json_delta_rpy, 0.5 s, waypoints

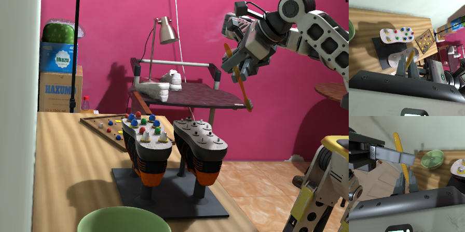R 492 141 1161, 48 80 -36, 70 -60 -39, 11. L 527 141 1188, 38 -59 -71, -45 -79 42, 8. Base. Camera 920 1096 1350, -27 -92 -28, -96 24 12

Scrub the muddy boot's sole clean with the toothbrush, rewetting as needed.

{"right": {"position": {"x": 0.0, "y": 0.8, "z": -0.1}, "rotation": {"roll": 0.0, "pitch": 0.0, "yaw": -0.2}, "grip": 0.36}, "left": {"position": {"x": 0.1, "y": -0.9, "z": 0.0}, "rotation": {"roll": -0.2, "pitch": 0.1, "yaw": 0.1}, "grip": 0.00}, "base": {"forward": 0.2, "left": 0.0, "turn_left": 0.0}}
